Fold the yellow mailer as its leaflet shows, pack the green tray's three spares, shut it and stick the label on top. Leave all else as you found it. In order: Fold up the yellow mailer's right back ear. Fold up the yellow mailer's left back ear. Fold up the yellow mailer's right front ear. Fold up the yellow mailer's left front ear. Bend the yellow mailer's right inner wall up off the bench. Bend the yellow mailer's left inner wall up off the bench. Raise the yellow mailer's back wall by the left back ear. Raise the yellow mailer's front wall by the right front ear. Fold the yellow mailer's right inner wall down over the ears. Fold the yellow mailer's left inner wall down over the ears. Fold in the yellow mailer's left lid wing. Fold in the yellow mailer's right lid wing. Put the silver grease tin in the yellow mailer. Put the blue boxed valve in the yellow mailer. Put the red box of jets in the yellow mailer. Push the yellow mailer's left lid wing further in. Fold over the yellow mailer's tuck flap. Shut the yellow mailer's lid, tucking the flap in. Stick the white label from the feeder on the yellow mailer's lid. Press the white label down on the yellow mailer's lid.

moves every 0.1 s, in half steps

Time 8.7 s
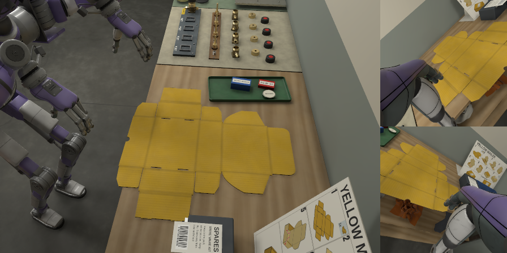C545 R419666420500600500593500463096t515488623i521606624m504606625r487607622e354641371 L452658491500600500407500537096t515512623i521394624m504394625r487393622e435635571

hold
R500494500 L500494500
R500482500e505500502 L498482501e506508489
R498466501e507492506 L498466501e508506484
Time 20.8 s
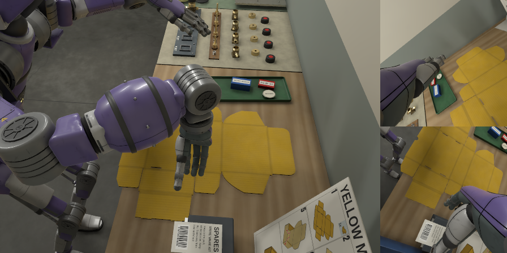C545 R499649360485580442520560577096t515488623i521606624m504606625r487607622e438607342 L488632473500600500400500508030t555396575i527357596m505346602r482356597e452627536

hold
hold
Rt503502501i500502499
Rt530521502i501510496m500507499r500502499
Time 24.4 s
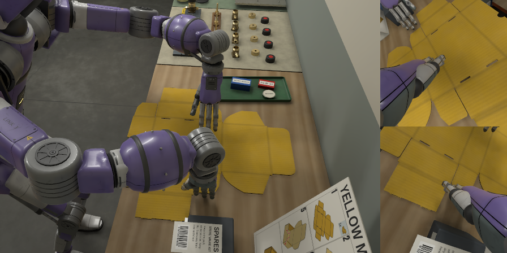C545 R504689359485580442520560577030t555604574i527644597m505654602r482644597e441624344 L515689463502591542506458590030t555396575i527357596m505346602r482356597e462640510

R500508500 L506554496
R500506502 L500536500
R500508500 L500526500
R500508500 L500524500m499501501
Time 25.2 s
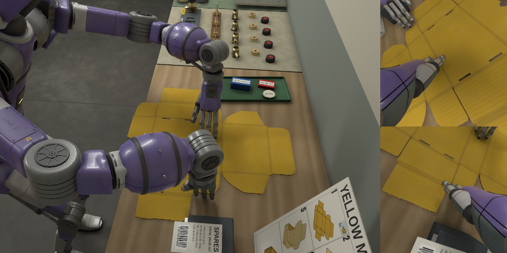C545 R504690360485581443521559578029t555604574i527644597m505653602r482644597e441625344 L516696463504592538506462592030t555396575i527357596m506346600r482356597e461645510

R502504502
R504504510498498502500 Lm497502503
R503502516m500501499 Lm497503503
R503502516
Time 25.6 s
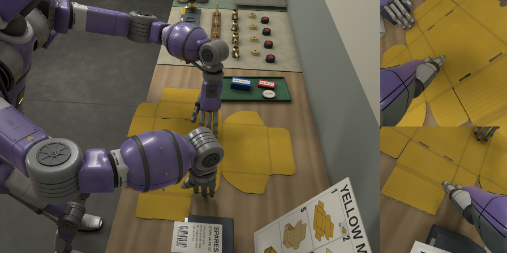C545 R504690362486581443520559578029t555604574i527644597m504653603r482644597e442625345 L516696463504592538507462592030t555396575i527357596m505346601r482356597e461645510

R503502514m500501499 Lm497503503
R503504512 Lm497503504
R502502506502500502500m500504496
R500500500508500500500 Lm497503504
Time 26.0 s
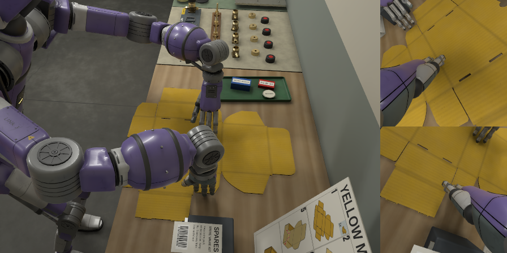C545 R504690363485581444521558579027t555604574i527644597m503649607r482644597e442625345 L516696462504592538507462592030t555396575i527357596m505346601r482356597e461645510

R500494496516498497500m501507492
R500490498524498493500m502508491e481496475
R500492500528498493500m502509490 L498514500512500501500
R500496502534498492500
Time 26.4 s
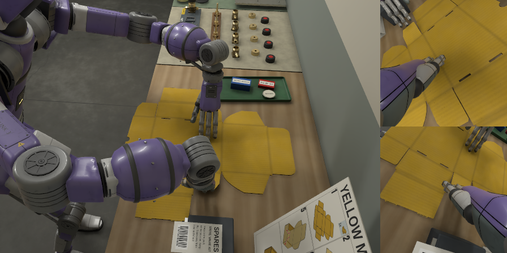C545 R503689362489590458523543587027t555604574i527644597m503648609r482644597e438625341 L516696462504593538507462592030t555396575i527357596m504347602r482356597e461645510

R502500508538498492500m503510487 Lm497503503
R501502516536498492500
R503502520532500491500
R503502520526500493500m501502497
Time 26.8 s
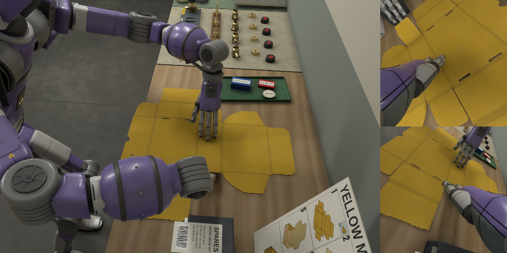C545 R504689366495598482525519595030t555604574i527644597m505655601r482645597e433630336 L516696463504592538507462592030t555396575i527357596m504346601r482356597e461645510

R503500526520500495500m501504493
R504498536514500497500m500501497 Lm497503504
R506498544504500500500m500505492
R506502550494500502500m500501497 Lm497504504
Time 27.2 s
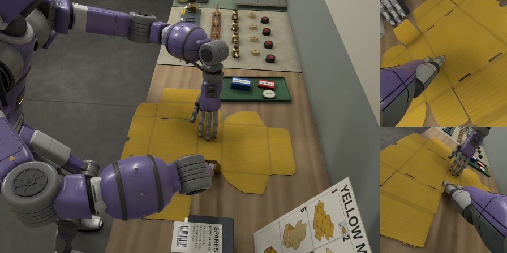C545 R504689375497599488525512596030t555604574i527644597m505654601r482644597e433632336 L516696463504592538507462592030t555396575i527357596m504346602r482356597e461645510

R505506556488500503500m500504492e529484523 Lm498504504
R507508560482500505500m500501496e533486532
R509512560478498505500m499502495e538490540
R507524556478500507500m499501496e540494546 Lm498504505
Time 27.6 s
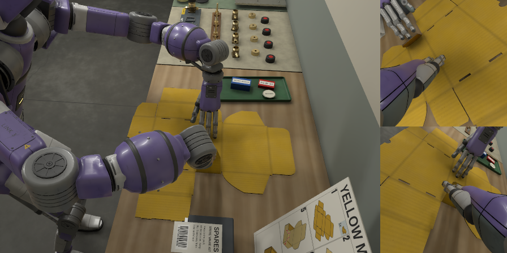C545 R505691387494596474524526593030t555604574i527644597m505655597r482645597e440629343 L516696462504592538507462592030t555396575i527357596m504346601r482356597e461645510

R506526542480500505500m499502496
R505520524486500503500 Lm498504505
R501518512492500502500m500501499 L498504500
R502520504m500500501 L500486500
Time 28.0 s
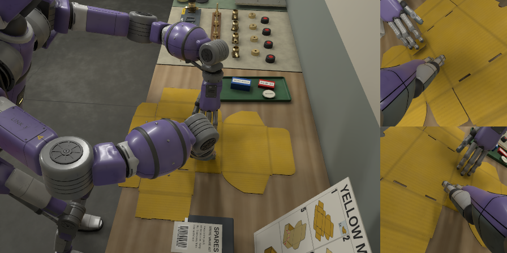C545 R506695392491594466524535590031t555604574i527644597m504657594r482645597e445629349 L516696462504592539507461592029t555396575i527357596m503347602r482356597e461645510

R502520500m500500503 L501464512514498501500
R500516498m500499503 L502444534514498501500
R498516500m499497505 L503444558514500501500m501498498
Rm498495506 L508462582516500499500m502497496
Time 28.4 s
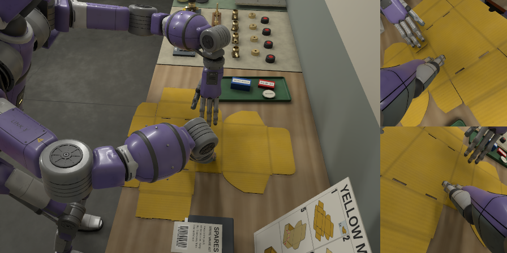C545 R506697392493594468524533591032t555604574i527644597m505659594r482645597e444630349 L516685472504588547507453588028t555396575i527357596m503349605r482355597e462639512

Rm498495508 L510478599518500499500
Rm498494508 L509482605516500499500
Rm498494509 L509486601516498499500
Rm498494508 L510496593514498501500
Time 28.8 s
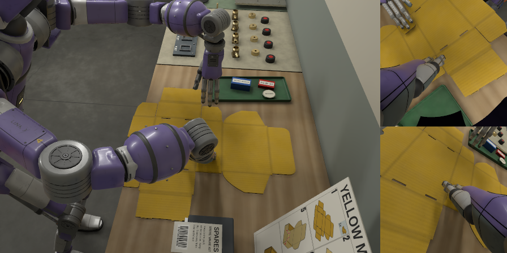C545 R506697392493595469524532592032t555604574i527644597m505658596r482645597e444631349 L518681494505582557506443582029t555396575i527357596m504347602r482355597e459636522

Rm498494508 L509516572510500500500e489494528
L504540544
Rm498493508 L503550522
Rm498492510 L504540508
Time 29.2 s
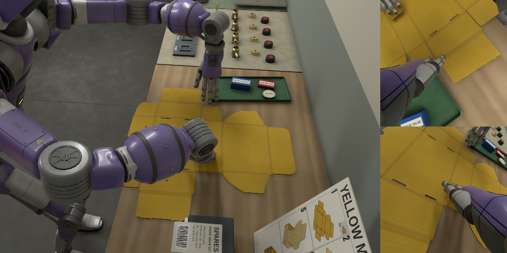C545 R506697392493595469524531592031t555604574i527644597m505657598r482645597e444631348 L519689503505580560506440580029t555396575i527357596m504347602r482355597e457637526

L502524502
R498514498m498491510 L500512500
R498516498490500506500m498490510
Rm498490510 L502506498502500500500
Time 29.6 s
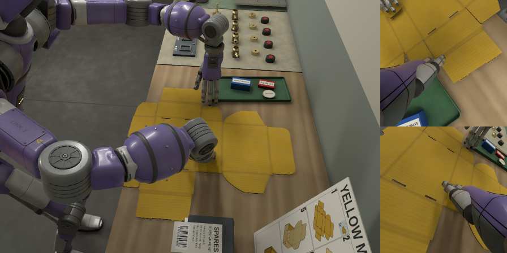C545 R506696392493595470524531592031t555604574i527644597m504656598r482645597e444631349 L519690503505581559506441580029t555396575i527357596m504347602r482355597e457639526

L502504498
Lm500500501
Rm499491510 L502504498
L502502492m500499500
L501502488m500499499
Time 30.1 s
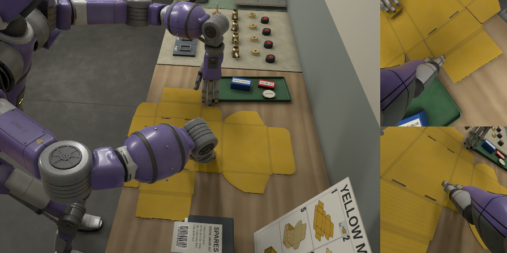C545 R506697392493595470524531592031t555604574i527644597m504656598r482645597e444631349 L519690503505580559506441580029t555396575i527357596m504348604r482355597e457639526

Rm499490511 L501502484m500501501
L501502486m500503503
Rm499489512 L501504488m500497496
L500502494498500502500m500494493
